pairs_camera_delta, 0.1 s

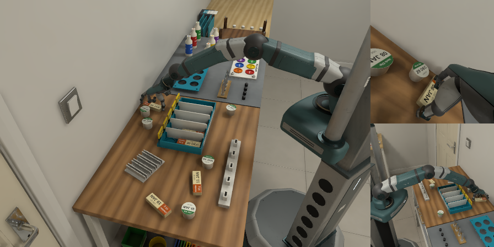R -151 -84 1397, -1 78 62, -93 -24 28, 67, tips 16 3 125, 21 42 64, 4 127 121. Base. Camera 866, -1 -76 -65

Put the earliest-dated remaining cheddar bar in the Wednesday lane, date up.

position x=+0 y=+0 z=+0 grip=-6 thumb thumb_x=+0 thumb_y=+4 thumb_z=+0 index index_x=+0 index_y=-1 index_z=+1 middle middle_x=+0 middle_y=-10 middle_z=+3
